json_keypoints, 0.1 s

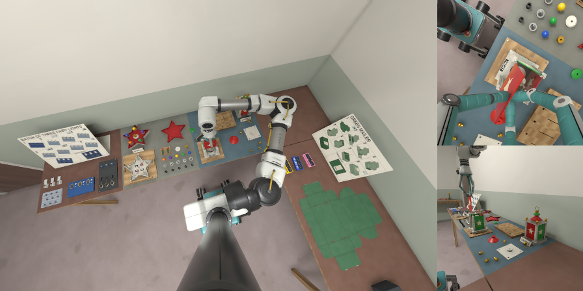R 393 -65 302, 5 0 -100, 100 -2 5, 0, tips 0 -7 198, 4 3 199, -4 3 199. Base. Camera 37 -22 1146, 35 -10 -93, -28 -96 0
{"arm": {"points": [386.9, -65.6, 421.8, 383.1, -65.1, 301.5, 403.1, -65.5, 302.5], "thumb": [0.0, -7.2, 198.3], "index": [3.9, 2.7, 198.7], "middle": [-4.0, 2.7, 198.5]}, "base": [0.0, 0.0, 0.000]}

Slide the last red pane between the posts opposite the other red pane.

{"arm": {"points": [386.3, -65.8, 403.8, 370.8, -64.6, 283.0, 412.9, -65.4, 284.9], "thumb": [0.0, 10.0, 191.3], "index": [-18.1, -10.8, 187.5], "middle": [18.4, -10.6, 187.4]}, "base": [0.1, -0.1, 0.000]}
